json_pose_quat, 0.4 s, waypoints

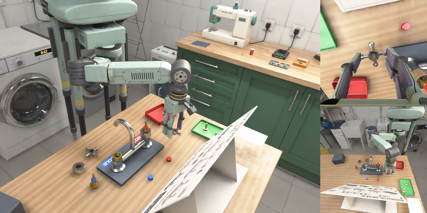R 740 17 68, 0 -1 -100, 12 -99 1, 57. Base. Camera 1291 -498 681, -65 52 -56, 59 80 6
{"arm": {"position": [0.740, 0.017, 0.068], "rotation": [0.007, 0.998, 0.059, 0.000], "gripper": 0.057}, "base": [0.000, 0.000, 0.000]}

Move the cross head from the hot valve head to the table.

{"arm": {"position": [0.748, 0.038, 0.037], "rotation": [0.005, 0.998, 0.059, 0.003], "gripper": 0.048}}
